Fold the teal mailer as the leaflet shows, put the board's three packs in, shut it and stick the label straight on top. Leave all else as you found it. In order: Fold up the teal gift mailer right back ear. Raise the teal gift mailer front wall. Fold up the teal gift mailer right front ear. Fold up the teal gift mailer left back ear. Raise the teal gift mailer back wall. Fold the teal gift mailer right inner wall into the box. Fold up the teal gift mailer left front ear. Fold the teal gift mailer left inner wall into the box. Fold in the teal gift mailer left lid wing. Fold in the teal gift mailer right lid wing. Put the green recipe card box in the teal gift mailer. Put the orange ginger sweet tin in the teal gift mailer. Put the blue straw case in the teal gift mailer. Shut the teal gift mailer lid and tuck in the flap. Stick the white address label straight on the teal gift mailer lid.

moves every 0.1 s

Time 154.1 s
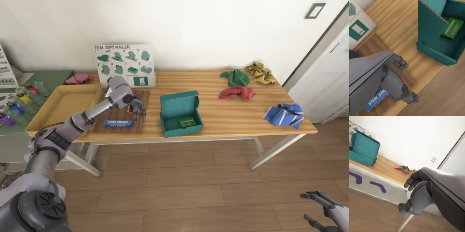C552 R604637259488589544511458590045t515517624i523577625m505577625r489540566l473538559e567642157 L444653364502588453481454413077t515499625i525408625m505407625r489460566l473462559e385614303 E542552

L475509554526495514500
L476508553526495514500
L477508550526495513500
L481507540522496511500
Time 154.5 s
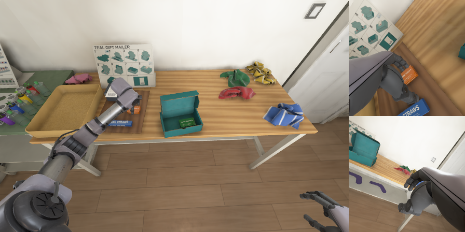C552 R604637259488589543511458590045t515517624i523577625m505577625r489540566l473538559e567642157 L433657388486598487494486401077t515499625i525408625m505407625r489460566l473462559e395625302 E542552

L487505529516497508500
L494502515509498504500
hold
L500501501
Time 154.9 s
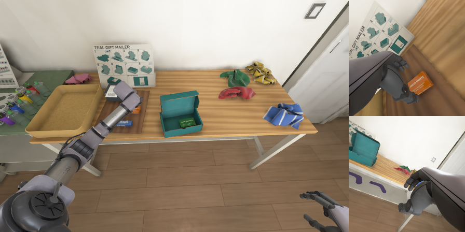C552 R604637259488589543511458590045t515517624i523577625m505577625r489540566l473538559e567642157 L429658396479598500498500400077t515499625i525408625m505407625r489460566l473462559e399629301 E542552

hold
hold
L501506499t500499500i500502500m500502500
L501514498t500496500i500505500m500505500
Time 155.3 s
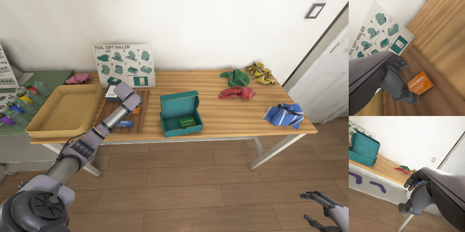C552 R604637259488589543511458590045t515517624i523577625m505577625r489540566l473538559e567642157 L429659396479598501498500400076t515499625i525408625m505408625r489460566l473462559e400630301 E542552

L502521498500501500500
L502523499t499496500i500505500m500505500
L501522499t499496500i500505500m500505500
L500518499t500496500i500505500m500505500
